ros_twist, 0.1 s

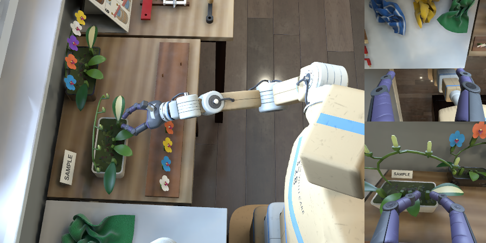R 601 -315 117, 88 -2 -47, -3 -100 0, 18, tips 0 -17 146, 0 17 147. L 453 280 389, 0 0 -100, 0 -100 0, 126, tips 0 75 146, 0 -74 147. Base. Camera 322 420 1664, 6 -43 -90, -100 -3 -5

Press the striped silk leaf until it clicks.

right_twist: {linear: {x: 0.050, y: 0.016, z: -0.051}, angular: {x: 0.00, y: 0.00, z: 0.00}}
right_gripper: {position: 0.017}
right_thumb: {thumb_x: 0.000, thumb_y: 0.000, thumb_z: 0.000}
right_index: {index_x: 0.000, index_y: 0.000, index_z: 0.000}
left_twist: {linear: {x: 0.005, y: 0.003, z: -0.004}, angular: {x: 0.00, y: 0.00, z: 0.00}}
left_gripper: {position: 0.126}
left_thumb: {thumb_x: 0.000, thumb_y: 0.000, thumb_z: 0.000}
left_index: {index_x: 0.000, index_y: 0.000, index_z: 0.000}
cmd_vel: {linear: {x: 0.000, y: 0.000}, angular: {z: 0.00}}
